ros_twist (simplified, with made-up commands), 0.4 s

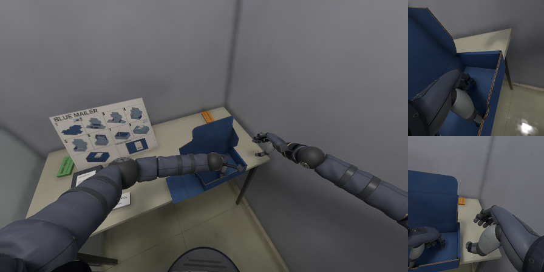R 560 -212 184, 21 50 -84, 97 2 26, 51, tips 15 14 124, 21 80 125, 4 80 125, -13 80 121, -28 82 109. L 529 -78 20, -8 -9 -99, -95 29 5, 63, tips 14 11 123, 16 -92 127, 6 -44 74, -10 -40 66, -21 -39 60. Base. Camera 128 5 703, 69 4 -73, 5 -100 0

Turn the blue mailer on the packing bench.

right_twist: {linear: {x: 0.000, y: 0.000, z: 0.000}, angular: {x: 0.00, y: 0.00, z: 0.00}}
right_gripper: {position: 0.051}
right_thumb: {thumb_x: 0.000, thumb_y: 0.000, thumb_z: 0.000}
right_index: {index_x: 0.000, index_y: 0.000, index_z: 0.000}
right_middle: {middle_x: 0.000, middle_y: 0.000, middle_z: 0.000}
right_ring: {ring_x: 0.000, ring_y: 0.000, ring_z: 0.000}
right_little: {little_x: 0.000, little_y: 0.000, little_z: 0.000}
left_twist: {linear: {x: 0.029, y: -0.013, z: -0.001}, angular: {x: -0.01, y: -0.01, z: 0.25}}
left_gripper: {position: 0.064}
left_thumb: {thumb_x: 0.004, thumb_y: -0.008, thumb_z: 0.001}
left_index: {index_x: -0.001, index_y: -0.010, index_z: -0.002}
left_middle: {middle_x: 0.000, middle_y: 0.000, middle_z: 0.000}
left_ring: {ring_x: 0.000, ring_y: 0.000, ring_z: 0.000}
left_little: {little_x: 0.000, little_y: 0.000, little_z: 0.000}
cmd_vel: {linear: {x: 0.000, y: 0.000}, angular: {z: 0.000}}
